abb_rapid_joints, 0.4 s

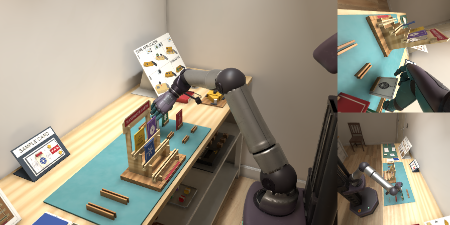R joints 34 40 -19 69 62 82 -155, 580 -297 84, 57 -11 -82, 19 98 0, 53, tips 15 1 124, 15 93 125, 6 43 74, -10 40 66, -21 39 60. Torso joints 501. Base. Camera 160 902 796, 25 -84 -47, -96 -27 -2
MoveAbsJ [33.9,39.7,-18.5,69.2,62.1,81.8,-155.0], vmax, fine, tool0;
g_MoveTo 52.6;
Set_thumb [14.8,0.6,124.4];
Set_index [14.5,93.1,125.4];
Set_middle [6.1,43.3,73.8];
Set_ring [-9.9,40.3,65.8];
Set_little [-21.1,39.2,59.5];
Set_torso [500.7];
Set_base [0.0,0.0,0.0];

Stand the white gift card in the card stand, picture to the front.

MoveAbsJ [33.8,39.8,-18.5,69.2,62.2,81.5,-155.1], vmax, fine, tool0;
g_MoveTo 35.6;
Set_thumb [14.8,12.6,124.4];
Set_index [14.6,80.6,125.4];
Set_middle [6.1,43.3,73.9];
Set_ring [-9.9,40.2,65.7];
Set_little [-20.7,39.0,59.1];
